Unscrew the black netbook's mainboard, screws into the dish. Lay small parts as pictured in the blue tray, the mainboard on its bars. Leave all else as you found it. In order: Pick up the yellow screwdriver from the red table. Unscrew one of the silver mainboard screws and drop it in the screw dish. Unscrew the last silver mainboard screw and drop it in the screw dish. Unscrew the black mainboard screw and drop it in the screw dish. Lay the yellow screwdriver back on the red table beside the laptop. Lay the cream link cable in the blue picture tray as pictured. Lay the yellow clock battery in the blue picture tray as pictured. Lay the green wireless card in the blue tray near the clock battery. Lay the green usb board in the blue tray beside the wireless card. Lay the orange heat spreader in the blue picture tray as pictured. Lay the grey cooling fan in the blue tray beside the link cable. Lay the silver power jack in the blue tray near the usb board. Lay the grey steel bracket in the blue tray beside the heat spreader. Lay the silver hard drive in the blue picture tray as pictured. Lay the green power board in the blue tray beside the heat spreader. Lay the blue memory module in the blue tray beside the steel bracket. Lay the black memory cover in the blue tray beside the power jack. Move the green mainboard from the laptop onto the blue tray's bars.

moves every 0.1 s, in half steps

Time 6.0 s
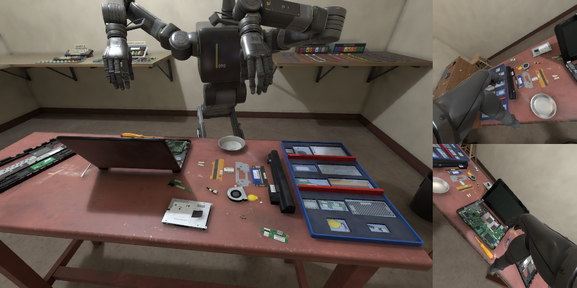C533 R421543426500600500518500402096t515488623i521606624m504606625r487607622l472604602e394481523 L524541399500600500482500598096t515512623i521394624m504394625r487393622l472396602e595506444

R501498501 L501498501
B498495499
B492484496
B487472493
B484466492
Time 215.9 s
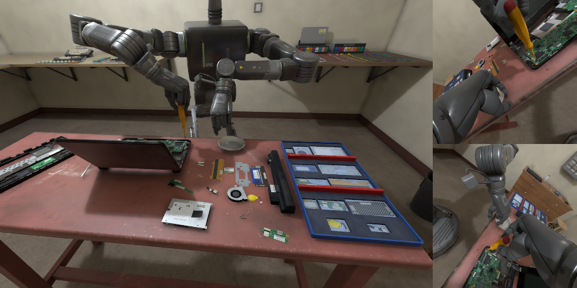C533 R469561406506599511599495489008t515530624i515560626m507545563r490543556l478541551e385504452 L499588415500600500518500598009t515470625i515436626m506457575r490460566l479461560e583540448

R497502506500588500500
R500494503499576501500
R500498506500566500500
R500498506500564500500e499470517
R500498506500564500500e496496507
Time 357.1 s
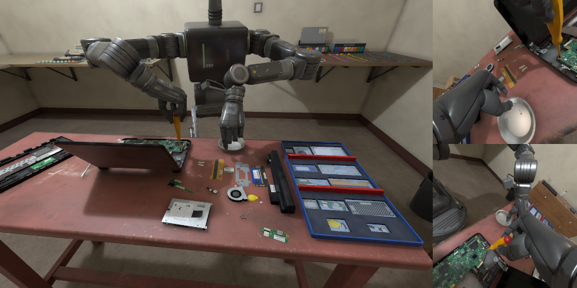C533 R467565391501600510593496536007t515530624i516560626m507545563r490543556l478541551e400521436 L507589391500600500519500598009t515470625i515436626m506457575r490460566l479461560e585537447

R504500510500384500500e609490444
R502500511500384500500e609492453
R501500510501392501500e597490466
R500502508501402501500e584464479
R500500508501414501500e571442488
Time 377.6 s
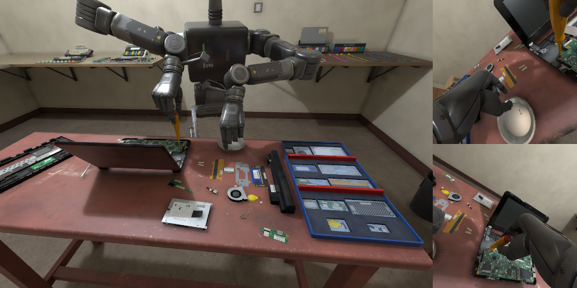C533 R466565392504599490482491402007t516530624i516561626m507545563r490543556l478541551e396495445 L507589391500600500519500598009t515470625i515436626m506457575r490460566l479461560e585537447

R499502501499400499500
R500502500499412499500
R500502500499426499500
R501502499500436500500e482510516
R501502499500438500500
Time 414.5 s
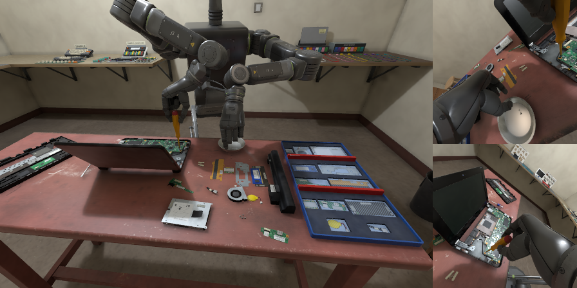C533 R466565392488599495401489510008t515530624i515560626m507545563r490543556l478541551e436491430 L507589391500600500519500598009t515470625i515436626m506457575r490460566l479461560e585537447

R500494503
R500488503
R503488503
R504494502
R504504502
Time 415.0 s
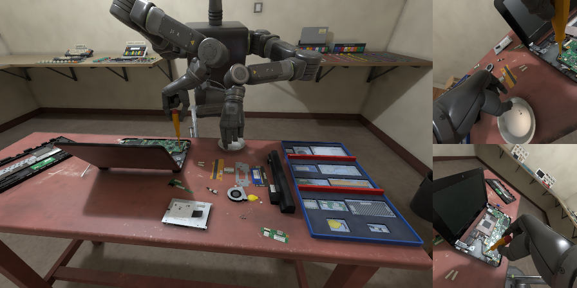C533 R466564392488599495401489510008t515529624i515560626m507545563r490543556l478541551e436491430 L507589391500600500519500598009t515470625i515436626m506457575r490460566l479461560e585537447

R501510501
hold
hold
hold
hold
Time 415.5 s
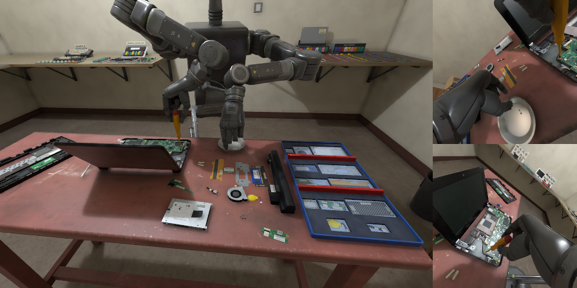C533 R466565392488599495401489510008t515530624i515560626m507545563r490543556l478541551e436491430 L507589391500600500519500598009t515470625i515436626m506457575r490460566l479461560e585537447

hold
hold
hold
hold
hold
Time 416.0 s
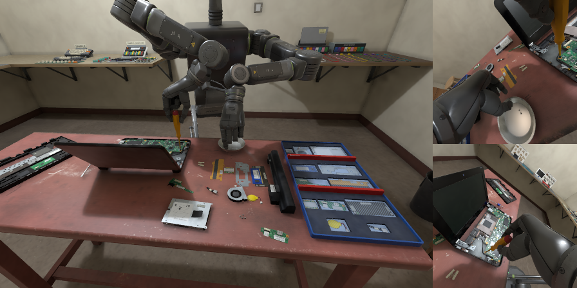C533 R466565392488599495401489510008t515530624i515560626m507545563r490543556l478541551e436491430 L507589391500600500519500598009t515470625i515436626m506457575r490460566l479461560e585537447

hold
hold
hold
hold
hold
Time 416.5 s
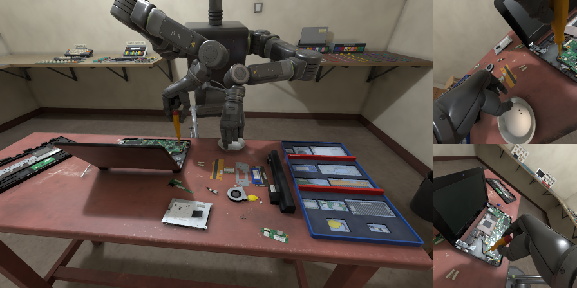C533 R466565392488599495401489510008t515530624i515560626m507545563r490543556l478541551e436491430 L507589391500600500519500598009t515470625i515436626m506457575r490460566l479461560e585537447

hold
Rt502510498
hold
hold
R501498501
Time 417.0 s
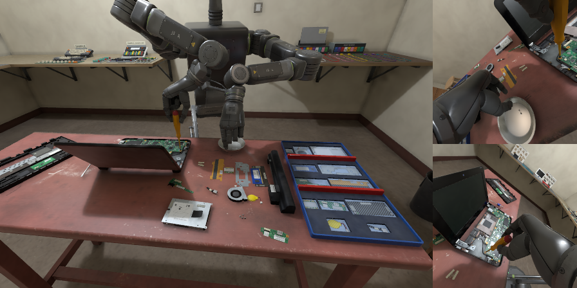C533 R466565392488599495401489510008t515530624i515560626m507545563r490543556l478541551e436491430 L507589391500600500519500598009t515470625i515436626m506457575r490460566l479461560e585537447

R501494501
hold
R499496501
R499500501
R499504501
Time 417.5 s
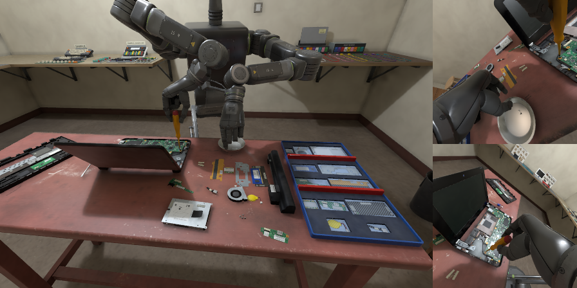C533 R466565392488599495401489510008t515530625i515560626m507545563r490543556l478541551e436491430 L507589391500600500519500598009t515470625i515436626m506457575r490460566l479461560e585537447

hold
hold
hold
hold
hold
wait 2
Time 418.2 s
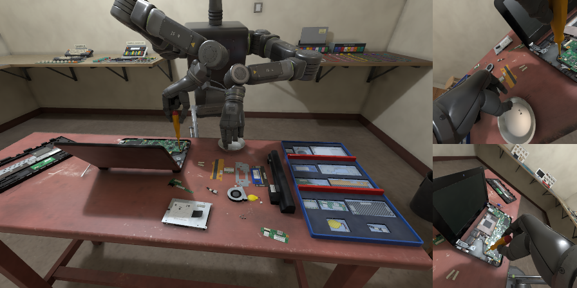C533 R466565392488599495401489510008t515530625i515560626m507545563r490543556l478541551e436491430 L507589391500600500519500598009t515470625i515436626m506457575r490460566l479461560e585537447

R500494503
R500488503
R501490504
R505494506
R504502504
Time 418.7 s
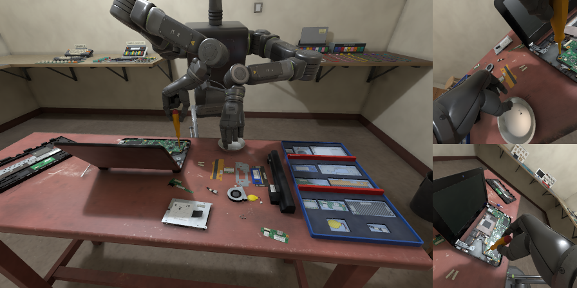C533 R466564392488599495401489510008t515530625i515560626m507545563r490543556l478541551e436491430 L507589391500600500519500598009t515470625i515436626m506457575r490460566l479461560e585537447

R503508503
R500508503
hold
hold
hold
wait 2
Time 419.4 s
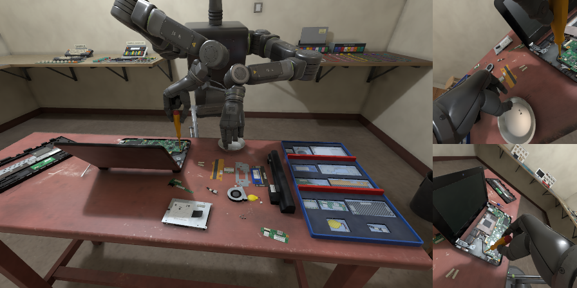C533 R467565392488599495401489510008t515530625i515560626m507545563r490543556l478541551e436491430 L507589391500600500519500598009t515470625i515436626m506457575r490460566l479461560e585537447

hold
hold
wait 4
Rt500510497
hold
hold
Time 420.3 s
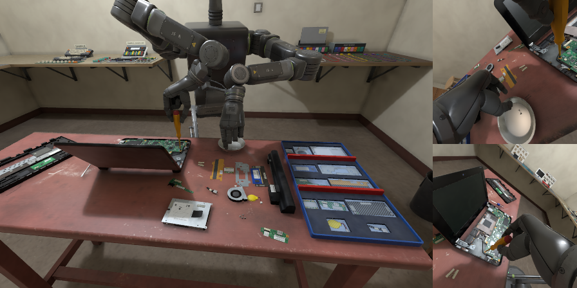C533 R467565392488599495401489510008t515530624i515560626m507545563r490543556l478541551e436492430 L507589391500600500519500598009t515470625i515436626m506457575r490460566l479461560e585537447

hold
hold
hold
R499500501500456500500
R497500503500412500500e453472520
R496500507500388500500
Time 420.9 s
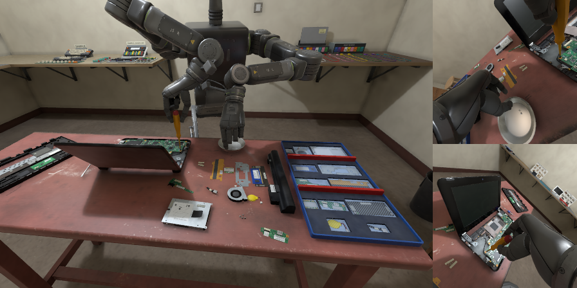C533 R466565392491599491405489472008t515530624i515560626m507545563r490543556l478541551e432489432 L507589391500600500519500598009t515470625i515436626m506457575r490460566l479461560e585537447

R496502507500384500500
R496502504500384500500e386512533
R496502501501386499500e367538540
R496502501501386499500
R496502501500386497500e361568565
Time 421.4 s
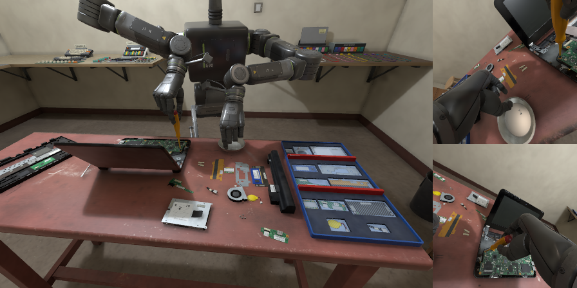C533 R466565392503599488472490404007t515530624i515560626m507545563r490543556l478541551e403492442 L507589391500600500519500598009t515470625i515436626m506457575r490460566l479461560e585537447

R497502500499390499500
R496502498500396500500
R497502500500410500500
R499502499499426499500
R499502499500438497500
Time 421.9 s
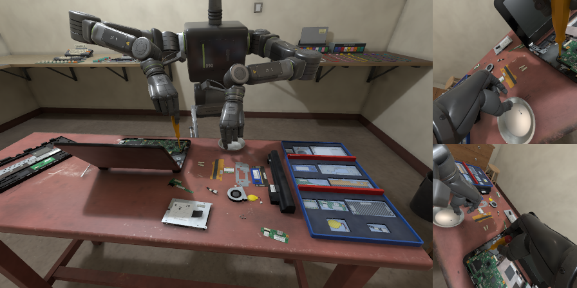C533 R466565392511599494549489413007t515530624i515560626m507545563r490543556l478541551e383502455 L507589391500600500519500598009t515470625i515436626m506457575r490460566l479461560e585537447

R499502499501440499500
R500502497500442500500e490532498
R500500497500442500500e495548491
R499502499501440499500e502558482
R501502499501436499500e509558475
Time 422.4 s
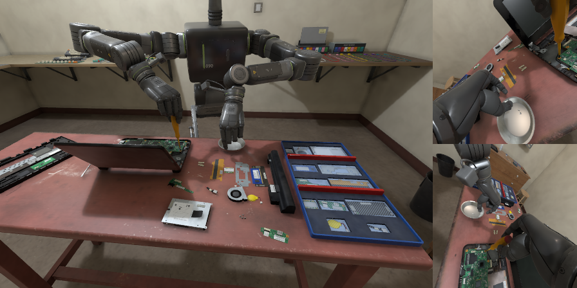C533 R465565392512599500585489449007t515530624i515560626m507545563r490543556l478541551e381511455 L507589391500600500519500598009t515470625i515436626m506457575r490460566l479461560e585538447

R501500499501422499500e525562460
R503500500501408499500
R506502500501396499500
R507500499501390499500
R506500500503386500500
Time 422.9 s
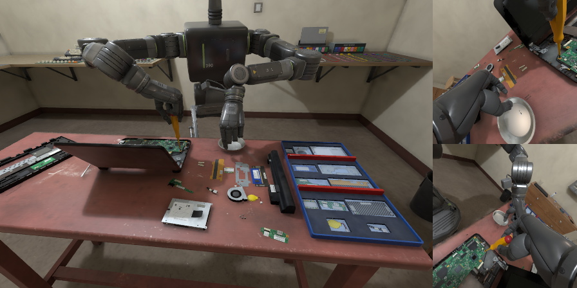C533 R466565391509599509595489530007t515530624i515560626m507545563r490543556l478541551e393521441 L507589391500600500519500598009t515470625i515436626m506457575r490460566l479461560e585537447

R507500502503384500500e623502423
R507500504501384501500e633488428
R507500504501386501500e631484446
R507500504501402501500e614472461
R507500504501422501500e595444479
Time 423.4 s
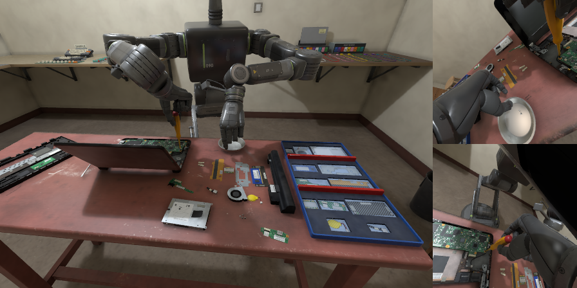C533 R467566391498599512532489594007t515530624i515560626m507545563r490543556l478541551e422518426 L507589391500600500519500598009t515470625i515436626m506457575r490460566l479461560e585537447

R504500504501436501500e585428491
R501500504501444501500e579436497
R500500503501462501500e555462500
hold
R500500500500496500500
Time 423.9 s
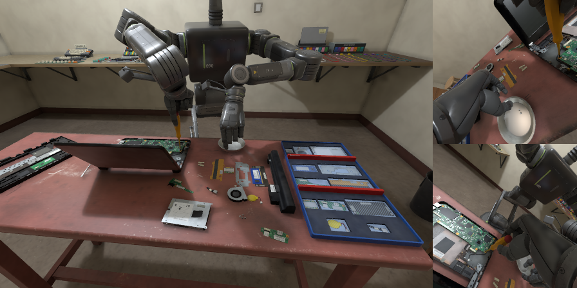C533 R467565391493599511500489599007t515530624i515560626m507545563r490543556l478541551e436505425 L507589391500600500519500598009t515470625i515436626m506457575r490460566l479461560e585537447

hold
R501500504
hold
hold
hold
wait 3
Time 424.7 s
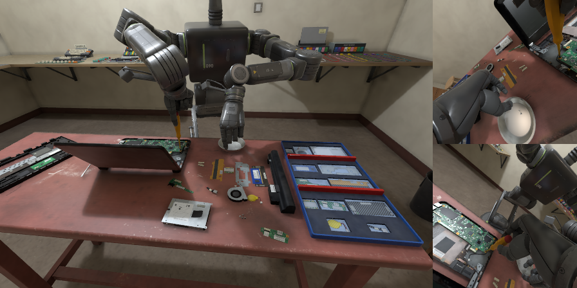C533 R466565392493599511499489599007t515530624i515560626m507545563r490543556l478541551e436505425 L507589391500600500519500598009t515470625i515436626m506457575r490460566l479461560e585537447

hold
hold
hold
hold
hold
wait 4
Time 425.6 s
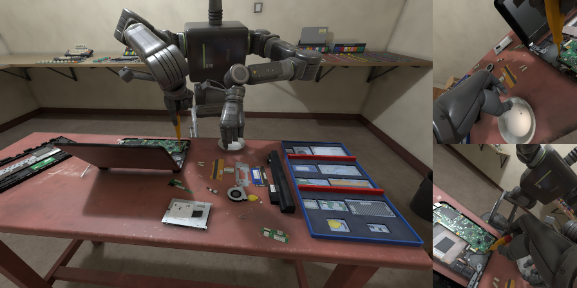C533 R466565392493599511499489599007t515530624i515560626m507545563r490543556l478541551e436505425 L507589391500600500519500598009t515470625i515436626m506457575r490460566l479461560e585537447

R501500504
hold
R501498504
R501486504
R503474503e514482503
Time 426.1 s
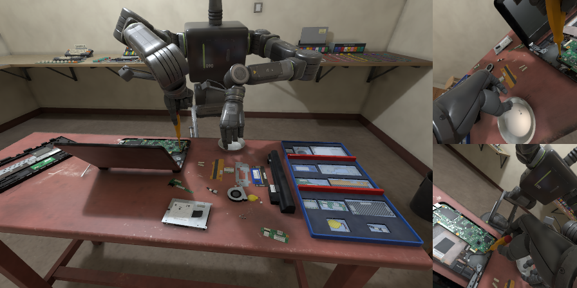C533 R466564392493599511499489599008t515530624i515560626m507545563r490543556l478541551e436505425 L507589391500600500519500598009t515470625i515436626m506457575r490460566l479461560e585537447

R503474503e517476506
Re513486505
hold
hold
hold
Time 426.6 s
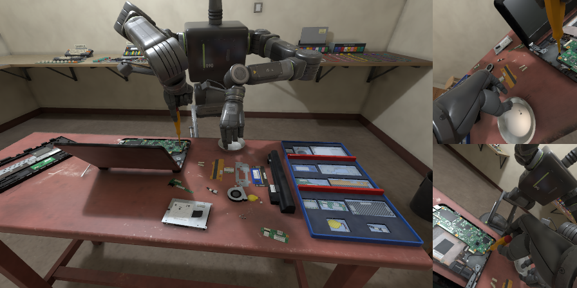C533 R467562392493599511500489599008t515530624i515560626m507545563r490543556l478541551e438501426 L507589391500600500519500598009t515470625i515436626m506457575r490460566l479461560e585537447

hold
hold
R525486509500516500500e499508499 L528492524
R552478514499534501500e492516497 L557486546
R577482521499550501500e485524495 L581480564
R588494524499558501500e479532495 L590478572
